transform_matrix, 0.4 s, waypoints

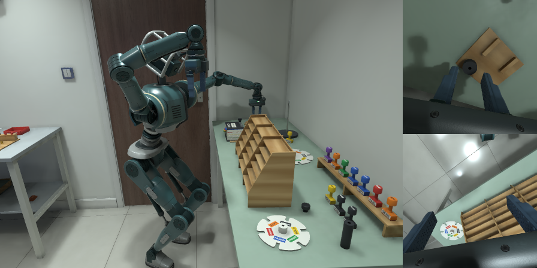R 356 -323 415, 0 0 -100, 0 100 0, 110. L 441 642 63, 0 0 -100, -88 -48 0, 37. Base. Camera 724 -1258 594, -34 88 -33, 94 35 -4
right matrix: -1.000 0.000 0.000 0.356 0.000 1.000 0.000 -0.323 0.000 0.000 -1.000 0.415; gripper: 0.110
left matrix: 0.481 -0.876 0.004 0.441 -0.876 -0.481 -0.003 0.642 0.004 -0.002 -1.000 0.063; gripper: 0.037
base: 0.000 0.000 0.000

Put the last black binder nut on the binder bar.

left matrix: 0.272 -0.962 0.003 0.442 -0.962 -0.272 -0.003 0.642 0.004 -0.002 -1.000 0.046
